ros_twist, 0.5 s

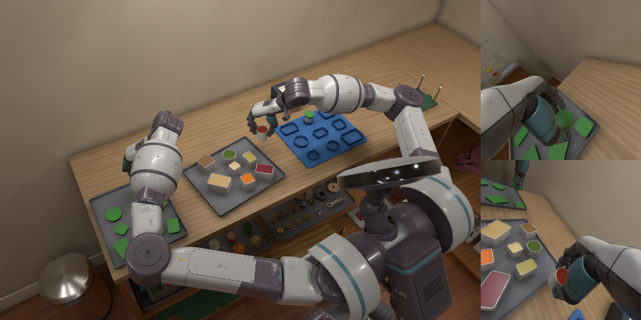R 744 -31 122, 1 0 -100, 85 53 0, 35, tips 21 31 153, 33 85 155, 9 87 155. L 819 443 125, 0 0 -100, -41 -91 0, 43, tips 22 -24 153, 34 -89 155, 9 -87 155. Base. Camera -148 640 1248, 55 -35 -76, -55 -84 -1

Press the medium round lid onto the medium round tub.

right_twist: {linear: {x: -0.108, y: -0.185, z: 0.002}, angular: {x: 0.00, y: 0.00, z: 0.10}}
right_gripper: {position: 0.020}
right_thumb: {thumb_x: 0.000, thumb_y: 0.000, thumb_z: 0.000}
right_index: {index_x: 0.000, index_y: 0.000, index_z: 0.000}
right_middle: {middle_x: 0.000, middle_y: 0.000, middle_z: 0.000}
left_twist: {linear: {x: -0.067, y: -0.222, z: 0.006}, angular: {x: 0.00, y: 0.00, z: -0.44}}
left_gripper: {position: 0.028}
left_thumb: {thumb_x: 0.000, thumb_y: 0.000, thumb_z: 0.000}
left_index: {index_x: 0.000, index_y: 0.000, index_z: 0.000}
left_middle: {middle_x: 0.000, middle_y: 0.000, middle_z: 0.000}
cmd_vel: {linear: {x: 0.000, y: 0.000}, angular: {z: 0.000}}
